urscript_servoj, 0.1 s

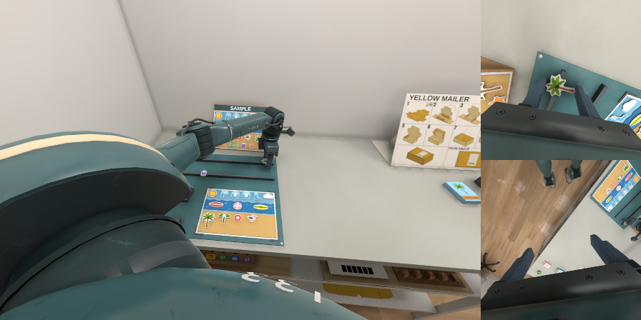R joints 152 16 -122 76 -32 99 -132, 407 -85 505, 0 0 -100, 0 100 0, 110. L joints 60 38 -59 52 -115 85 -34, 572 380 26, 0 0 -100, -67 -74 0, 56. Torso joints 467. Base. Head 45 42. Camera 88 59 548, 53 52 -67, 71 -71 0
servoj([2.6517, 0.2713, -2.1295, 1.3349, -0.5588, 1.7223, -2.3080]) # right
rq_move(0) # right
servoj([1.0501, 0.6657, -1.0249, 0.9060, -2.0069, 1.4807, -0.5869]) # left
rq_move(126) # left
set_torso([0.467])
set_base([0.000, 0.000, 0.0000])
set_head([0.7848, 0.7348])

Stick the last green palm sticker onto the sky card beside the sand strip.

servoj([2.6524, 0.2720, -2.1295, 1.3361, -0.5587, 1.7221, -2.3077]) # right
servoj([1.0512, 0.6700, -1.0239, 0.9092, -2.0078, 1.4807, -0.5862]) # left
rq_move(131) # left
